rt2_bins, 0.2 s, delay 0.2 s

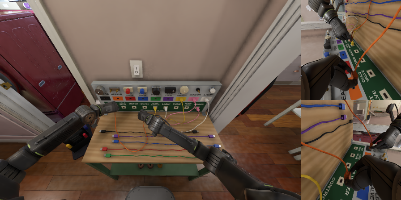R 549 38 904, 78 -16 -60, 20 98 -1, 6, tips 13 27 104, 13 53 105, 5 38 53, -9 35 47, -18 35 43. L 566 234 962, 78 13 -61, -17 99 0, 6, tips 13 -27 104, 14 -52 105, 6 -37 53, -9 -35 48, -18 -34 44. Base. Head 0 45. Camera 134 2 1462, 71 0 -71, 0 -100 0

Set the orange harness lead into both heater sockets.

0 140 127 122 129 127 131 255 128 128 128 128 128 128 128 128 128 128 128 128 128 128 128 133 127 128 127 127 123 255 128 128 128 128 128 128 128 128 128 128 128 128 128 128 128 128 128 128 128 128
